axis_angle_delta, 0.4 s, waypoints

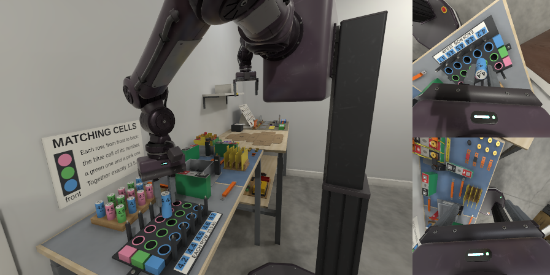R 380 -319 405, 0 0 -100, -82 -57 0, 110. L 265 427 147, 0 1 -100, 40 92 1, 25. Base. Camera -94 710 407, 59 -78 -22, -80 -59 -5

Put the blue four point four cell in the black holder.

right position: 0.2 0.0 -0.1; rotation: -0.22 0.97 -0.10 0.1
left position: -0.5 -1.4 -4.6; rotation: -0.52 0.47 0.72 0.7; gripper: 0.0
base: 0.0 0.0 0.0
